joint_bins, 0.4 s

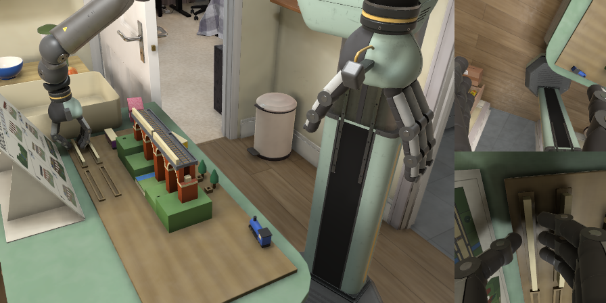R joints 70 50 -126 35 -49 32 -71, 471 -642 43, -7 4 -100, -94 34 8, 18, tips 0 -19 145, 23 17 147, 0 17 147, -23 17 147. L joints 133 32 -131 95 -72 34 -126, 562 252 444, 0 0 -100, 0 -100 0, 126, tips 0 76 145, 23 -74 147, 0 -74 147, -23 -74 147. Torso joints 886. Base. Camera 1055 432 729, -66 -54 -53, -65 76 2

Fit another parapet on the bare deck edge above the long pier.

123 123 126 120 132 133 129 36 128 128 128 128 128 128 128 128 128 128 128 128 128 128 128 128 128 128 128 255 128 128 128 128 128 128 128 128 128 128 128 128 128 128 128 128
